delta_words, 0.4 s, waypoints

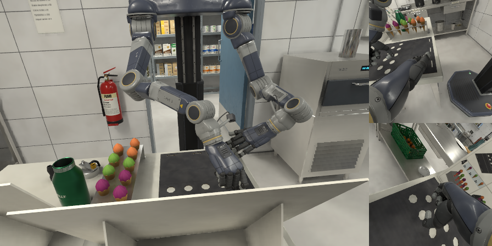R 114 415 468, 0 100 1, 56 0 -83, 23, tips 17 20 106, 17 73 107, 6 44 74, -10 40 66, -21 39 60. L 219 415 688, -17 88 43, 95 3 32, 28, tips 55 -104 74, 26 -141 101, 5 -154 102, -18 -145 97, -39 -121 88. Base. Camera 434, -2 40 92, 100 4 0

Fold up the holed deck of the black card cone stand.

R left 1 down 24 near 1 tipaway 0 close 1t500500500i500500500m500500500r500500500l500500500 L left 1 down 23 open 1t500500500i501498497m500501500r500500500l500498497 B500500500
